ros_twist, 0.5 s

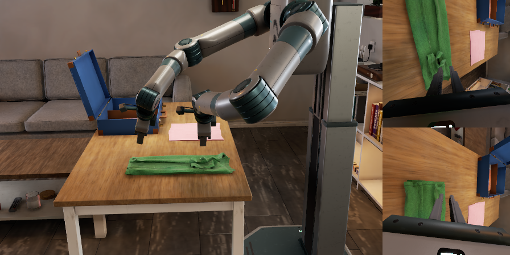R 662 28 124, 20 -59 -78, -14 -81 57, 19. L 413 97 134, 0 -64 -76, 0 -76 64, 21. Base. Camera 472 1636 701, -1 -95 -32, -100 2 -2

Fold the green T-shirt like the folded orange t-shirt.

right_twist: {linear: {x: -0.069, y: -0.061, z: 0.024}, angular: {x: 0.24, y: 0.24, z: 0.41}}
right_gripper: {position: 0.029}
left_twist: {linear: {x: -0.022, y: 0.021, z: -0.012}, angular: {x: 0.24, y: -0.29, z: -0.39}}
left_gripper: {position: 0.027}
cmd_vel: {linear: {x: 0.000, y: 0.000}, angular: {z: 0.000}}
